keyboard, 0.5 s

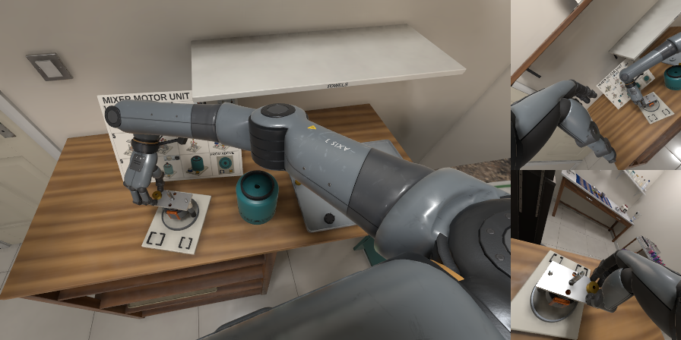R -280 563 331, 0 100 0, -36 0 -93, 23, tips 17 27 124, 25 67 125, 6 66 125, -13 40 66. L -423 104 136, -1 100 0, -1 0 -100, 96, tips 17 13 122, 29 -106 123, 6 -107 125, -18 -107 121. Base. Head -20 54. Camera 1590, 0 80 59, 100 0 0

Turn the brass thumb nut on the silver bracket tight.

R> w1 e12 x21 thumb 1 14 -5 index -1 -6 -3 middle 0 -6 -3 ring 0 0 -5
